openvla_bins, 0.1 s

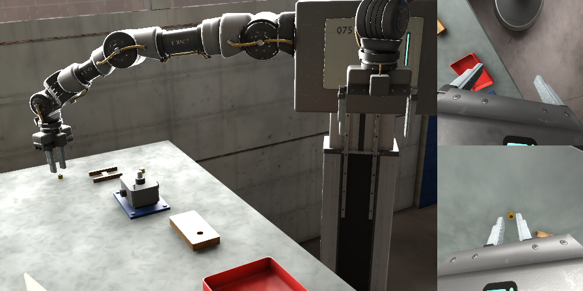R -499 66 1538, 4 93 35, 55 -32 77, 26. L 302 -32 957, 4 94 35, 97 4 -23, 110. Base. Camera 619, -4 -94 -35

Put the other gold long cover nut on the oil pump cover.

129 132 130 127 115 123 56 128 128 128 128 128 128 255 128 128 128
